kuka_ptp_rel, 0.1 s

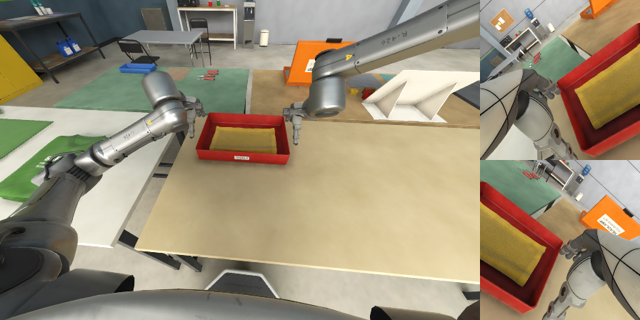R joints 120 53 -123 108 -116 42 -87, 641 -140 191, 10 0 -99, 99 5 10, 104, tips 9 -10 133, 25 112 135, 6 113 135, -11 113 131. L joints 44 50 -34 126 36 -95 60, 639 228 191, 10 -1 -99, -99 -1 -10, 104, tips 9 10 133, 25 -112 135, 6 -113 135, -11 -113 132. Torso joints 701. Base. Head 6 49. Camera 134 8 576, 65 6 -75, 10 -100 0

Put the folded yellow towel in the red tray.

R: PTP_REL {A1 0.30, A2 1.38, A3 0.31, A4 3.15, A5 -2.76, A6 1.44, A7 2.76}
L: PTP_REL {A1 -1.14, A2 1.37, A3 0.13, A4 2.40, A5 -0.22, A6 0.15, A7 1.19}
L: GRIP(103.1)
